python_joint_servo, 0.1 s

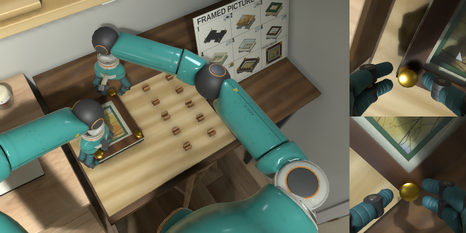R joints 108 30 -66 51 83 -93 -5, 639 -62 875, 0 1 -100, 66 75 0, 34, tips 0 -26 145, 12 25 147, -12 25 146. L joints 128 51 -103 107 -76 68 10, 464 74 873, 0 1 -100, 39 -92 -1, 35, tips 0 26 146, 12 -26 147, -12 -26 147. Torso joints 406. Base. Camera 107 139 1728, 36 -33 -87, -54 -83 10
right.servo_j([1.878, 0.521, -1.151, 0.884, 1.453, -1.629, -0.095])
right.gripper.move(0.034)
right.move_thumb(0.000, -0.026, 0.145)
right.move_index(0.012, 0.025, 0.147)
right.move_middle(-0.012, 0.025, 0.146)
left.servo_j([2.234, 0.897, -1.795, 1.867, -1.324, 1.184, 0.166])
left.gripper.move(0.035)
left.move_thumb(0.000, 0.026, 0.146)
left.move_index(0.012, -0.026, 0.147)
left.move_middle(-0.012, -0.026, 0.147)
torso.move(0.406)
base.move(0.000, 0.000, 0.000)

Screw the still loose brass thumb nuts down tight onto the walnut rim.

right.servo_j([1.879, 0.510, -1.159, 0.860, 1.458, -1.625, -0.631])
right.move_index(0.012, 0.025, 0.146)
left.servo_j([2.266, 0.890, -1.849, 1.869, -1.304, 1.139, 0.680])
left.move_thumb(0.000, 0.025, 0.146)
left.move_middle(-0.012, -0.025, 0.146)
torso.move(0.408)
